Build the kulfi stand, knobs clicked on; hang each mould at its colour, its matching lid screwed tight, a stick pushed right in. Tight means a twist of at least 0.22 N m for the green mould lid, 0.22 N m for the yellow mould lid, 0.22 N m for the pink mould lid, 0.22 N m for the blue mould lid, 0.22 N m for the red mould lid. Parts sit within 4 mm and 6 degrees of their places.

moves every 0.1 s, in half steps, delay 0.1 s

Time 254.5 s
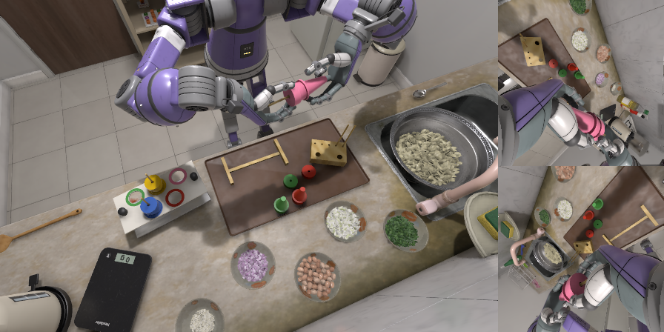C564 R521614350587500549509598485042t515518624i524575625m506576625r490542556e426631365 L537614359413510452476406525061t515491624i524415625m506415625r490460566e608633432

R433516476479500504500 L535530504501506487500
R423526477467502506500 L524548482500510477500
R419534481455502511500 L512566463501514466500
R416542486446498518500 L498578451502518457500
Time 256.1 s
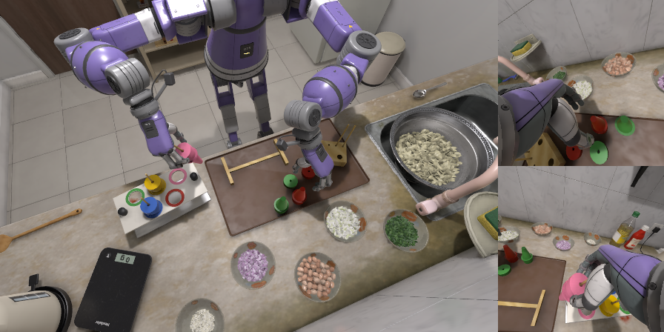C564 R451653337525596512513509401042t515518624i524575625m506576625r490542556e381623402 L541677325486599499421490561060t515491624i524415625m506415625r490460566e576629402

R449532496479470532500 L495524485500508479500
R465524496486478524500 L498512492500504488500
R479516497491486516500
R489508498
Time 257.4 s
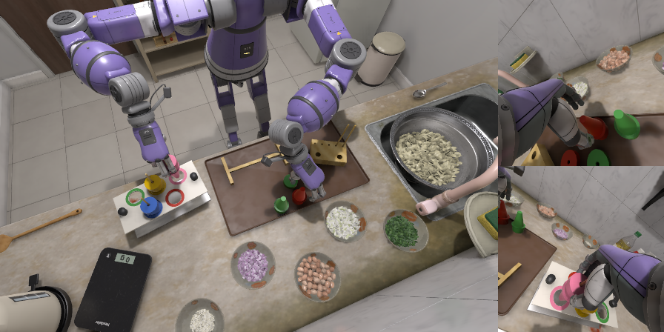C564 R439665335500600499532499405042t515518624i524575625m506576625r490542556e377617411 L540689322501600500424500565060t515491624i524415625m506415625r490460566e567633399

R500548500 L499562502
R500546500 L500558500t500497500i500503500m500503500
R500540500 L498548499t500495500i500505500m500505500
R500534500 L500538500t500495500i500505500m500505500
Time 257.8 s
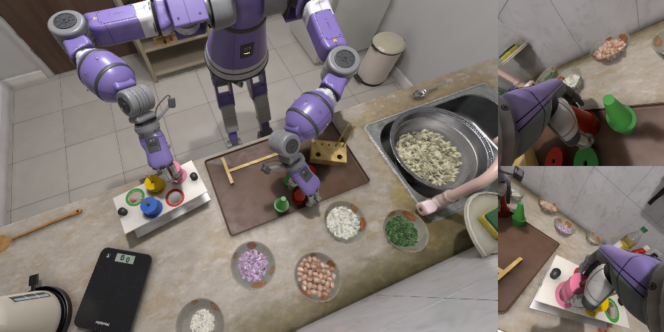C564 R439675335500600498532498405042t515518624i524575625m506576625r490542556e377618411 L540702322500600500424500565057t515489624i524417625m506417625r490460566e566639399

R500526500m500484495r500501500 L500520500t500495500i500505500m500505500
R502520501t502524495i499488498m500488497 L500508500t500496500i500505500m500505500
R502510501t501508499i500496499m500496499 Lt500496500i500505500m500505500
R500504500t500499500i500501500m500501500r500499500 Lt500496500i500505500m500505500
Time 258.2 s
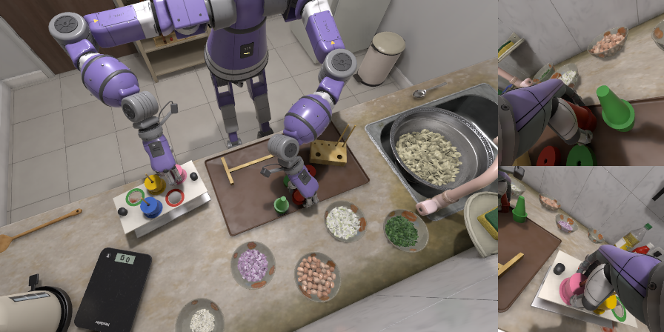C564 R440680335500600498532498405043t515518624i524575625m506576625r490543556e378619410 L540706322500600500424500565045t515484624i524424625m506424625r490460566e564642399

Rt500499500i500502500 Lt500496500i500505500m500505500
Rt500499500i500502500m500502500 Lt500496500i500505500m500505500
Rt500499500i500502500m500503500 Lt500501500i500505500m500499500
Rt500495500i500505500m500506500r500500502 Lt501489498i499504499m500505498r500500499
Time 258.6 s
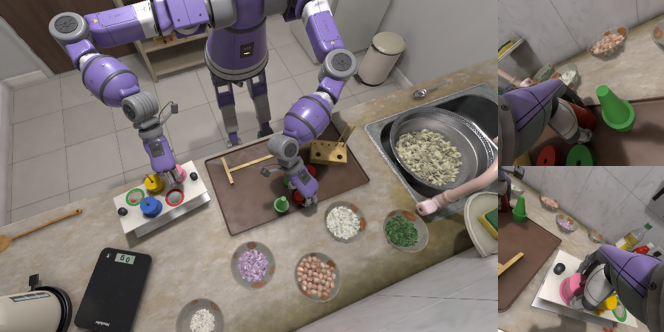C564 R440681335500600498532498405047t515515624i524577625m506578625r490542556e378619410 L540706322500600500424500565039t515482624i524429625m506428626r490460566e564642399

Rt500493500i500507500m500507500r500499505 Lt502477495i499509498m500510497r500500497
Rt500495500m500504500r500499505 Lt503467490i498513496m500515495
Rr500499506 Lt503471491i499514496r500500497
Rr500499505 Lt503471491i498516496m499517494r500500497
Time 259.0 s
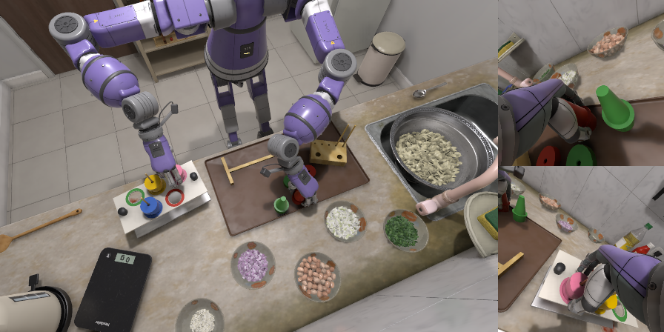C564 R439681335500600498532498405060t515509624i524584625m506584625r490541561e378619410 L540706322500600500424500565034t515478624i524429625m507428625r490460563e564642399

hold
Rr500500502 Lr500500497
Rt500501500
Rr500500501 Lt502471491r500499497
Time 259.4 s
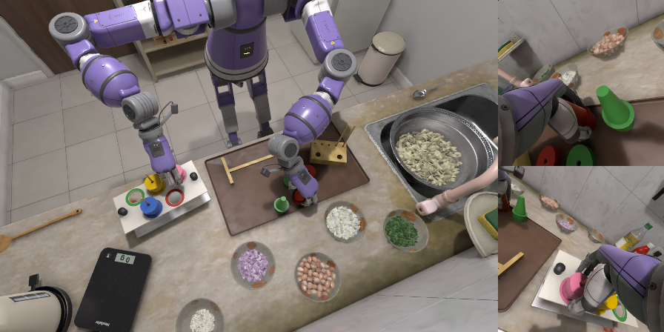C564 R440681335500600498532498405060t515509624i524584625m506584625r490540565e378619410 L540706322500600500424500565033t515478624i523430625m506429625r490460560e564642399

hold
Rm501500500
Lr500499498
hold
R500498500
R500492500 L500492500
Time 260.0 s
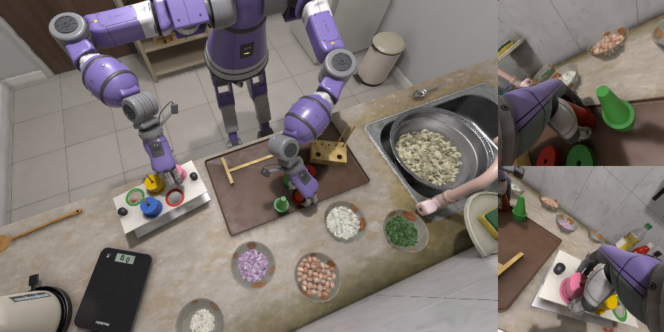C564 R440681335500600498532498405060t515509624i524584625m507584625r490540566e378619410 L540706322500600500424500565033t515478624i523430625m506429625r490458556e564642399

R500482500 L500484500
R500466500 L501470503500498504500
R502452501 L503456506499496509500
R508446502498500499500 L507442511501492519500
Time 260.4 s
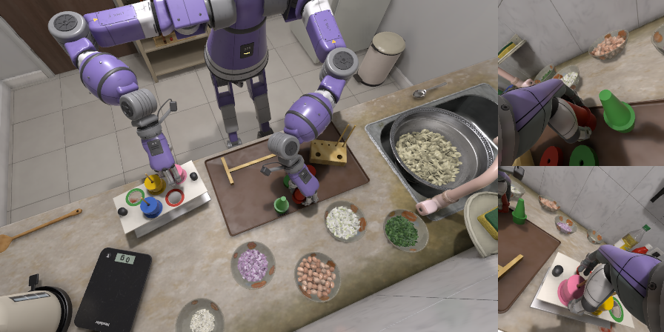C564 R439677335500600498532498405060t515509624i524584625m507584625r490540566e377618411 L540702323499600500424499565033t515478624i523430625m506429625r490458556e566640399

R517450503498498499500t500498500i500502500m500502500 L512438519501486531500
R536466505498494496500 L517436526500480544500
R559488506498492492500 L521438533502478552500
R580510509495490488500 L522438538504476558500
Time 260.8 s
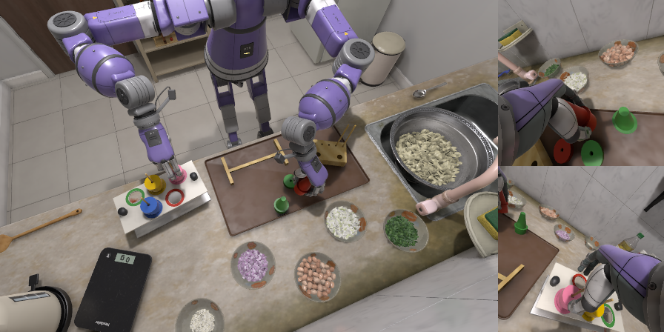C564 R444667336502600497534496406062t515508624i524585625m507586625r490540566e378618410 L541689326477597498420482557033t515478624i523430625m506429625r490458556e577635403

R594526510494486487500 L523438541507474560500
R601534512493484489500 L522436542511474562500
R603534513494484490500e536552445 L520436541514474561500
R605536514496484491500 L521432544519474559500
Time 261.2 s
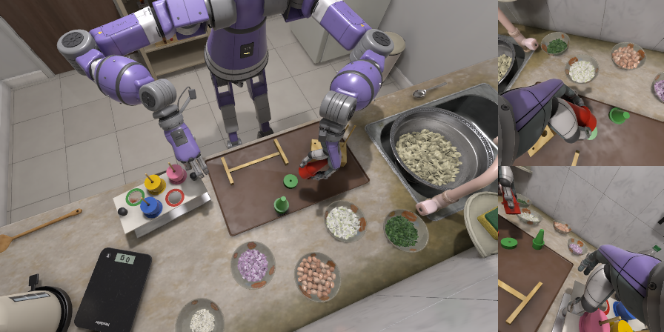C564 R463671338511599493542489410063t515508624i524586625m507586625r490540566e382627401 L544675335439579494426446540033t515478624i523430625m506429625r490458556e592636413

R602532510494482494500 L521432544523476557500t501471491r500499500
R604536511495480497500 L520430546525474556500
R606536512495480497500 L520426550528472555500
R606534512496480500500 L519422552530472552500
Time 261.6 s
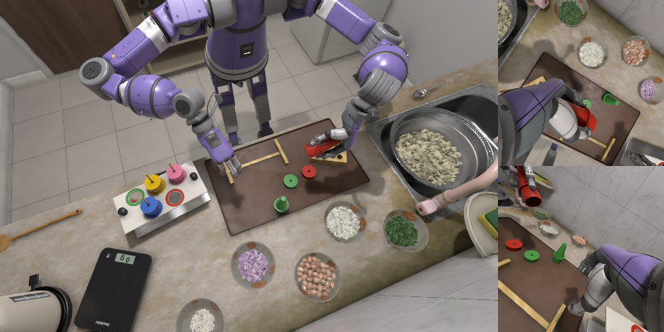C564 R486678340516598492554484417063t515508624i524586625m507586625r490540566e393640389 L548658344413548488450415517033t514478624i523430625m506429625r490457556e600637422

R606534512496478502500 L519418555534470549500
R604534511497476505500e586540455 L518418554536470546500
R606534512499474506500e592530456 L518416554536470541500
R605532510499474509500 L517414556537472535500
